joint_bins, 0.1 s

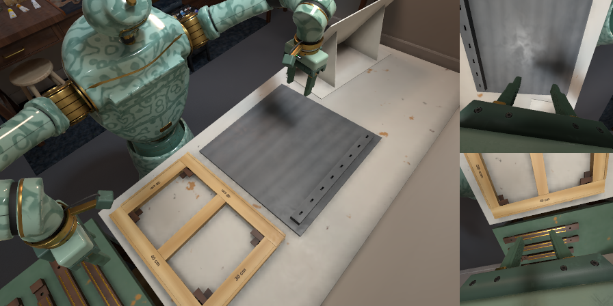R joints 141 57 -101 86 -126 137 -113, 563 -379 185, 0 -1 -100, 100 0 0, 52. L joints 140 46 -101 88 -115 128 -103, 577 279 178, -1 0 -100, -99 16 1, 60. Torso joints 131. Base. Camera 872 -252 688, -44 36 -82, 71 70 -7

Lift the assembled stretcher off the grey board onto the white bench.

done
